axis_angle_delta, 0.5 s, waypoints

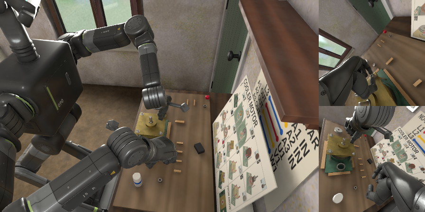R 476 -197 163, -1 -1 -100, 64 77 -1, 9, tips 18 30 106, 18 64 108, 6 43 74, -10 40 66, -21 39 60. L 452 54 105, -12 2 -99, -17 -99 0, 2, tips 17 -33 106, 18 -57 108, 7 -43 73, -10 -40 65, -21 -39 59. Base. Camera 546 -530 744, -13 70 -70, 99 15 -3

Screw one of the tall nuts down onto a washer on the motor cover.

right position: 0.0 0.0 0.0; gripper: 0.9; index: 0.0 0.0 0.0; middle: 0.0 0.0 0.0; ring: 0.0 0.0 0.0; little: 0.0 0.0 0.0
left position: 0.0 0.1 0.0; rotation: 0.01 0.01 -1.00 13.3; gripper: 0.0; thumb: 0.1 -0.7 -0.4; index: 0.2 0.8 -0.4; middle: 0.0 0.0 -0.6; ring: 0.0 0.0 -0.6; little: 0.1 0.0 -0.5
base: 0.0 0.0 0.0
